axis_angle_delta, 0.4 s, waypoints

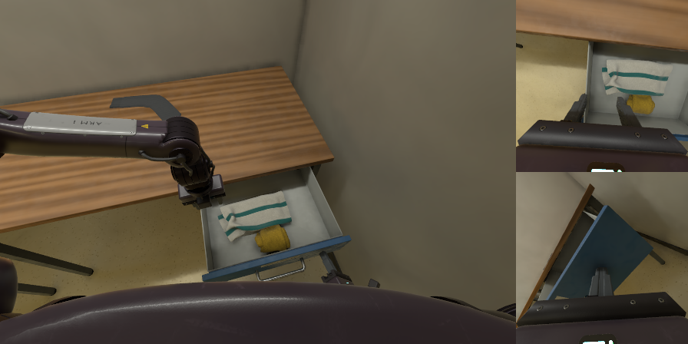R 290 -225 717, 92 25 -31, -6 -68 -73, 0. L 401 147 897, 9 2 -100, 26 -96 0, 55. Base. Head 0 56. Camera 123 -1 1476, 56 0 -83, 0 -100 0

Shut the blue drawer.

right position: 8.0 2.2 0.0; rotation: 0.17 -0.97 -0.19 0.4
left position: 0.1 0.0 0.0; rotation: 0.29 0.96 0.01 0.1
base: 0.0 0.0 0.0
head: 0.1 0.1
